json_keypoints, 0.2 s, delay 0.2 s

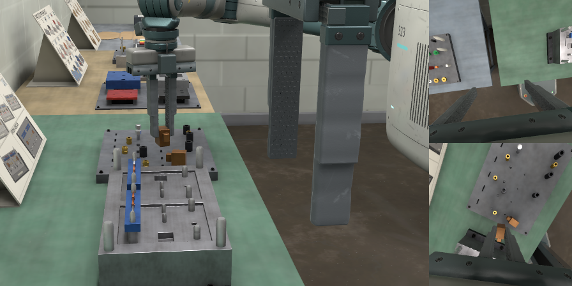R 523 -275 91, 0 0 -100, -96 -29 0, 21. L 446 503 278, 0 0 -100, 0 -100 0, 128. Base. Camera 570 937 435, -12 -95 -29, -99 12 1
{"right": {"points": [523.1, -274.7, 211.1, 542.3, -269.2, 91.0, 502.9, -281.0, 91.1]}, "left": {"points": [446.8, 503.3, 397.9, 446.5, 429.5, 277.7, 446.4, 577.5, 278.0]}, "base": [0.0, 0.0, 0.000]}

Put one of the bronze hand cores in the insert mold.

{"right": {"points": [529.8, -156.0, 212.0, 540.2, -155.1, 92.0, 519.9, -156.4, 91.9]}, "left": {"points": [446.6, 503.9, 397.7, 446.3, 430.1, 277.6, 446.3, 578.1, 277.8]}, "base": [0.0, -0.2, 0.000]}
